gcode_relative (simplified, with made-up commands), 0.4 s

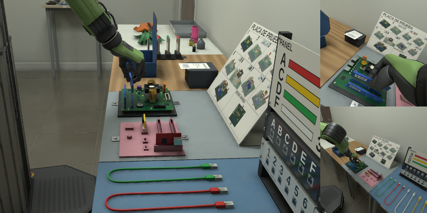R 357 -324 899, 1 18 -98, 98 -18 -2, 1, tips 15 38 124, 25 53 126, 6 55 125, -10 43 56. Base. Camera 155 -1428 1273, 24 89 -39, 97 -26 2

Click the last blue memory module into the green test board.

G91 G1 X0.9 Y0.9 Z-28.4 A0.0 B-0.1 C0.1 S0.0
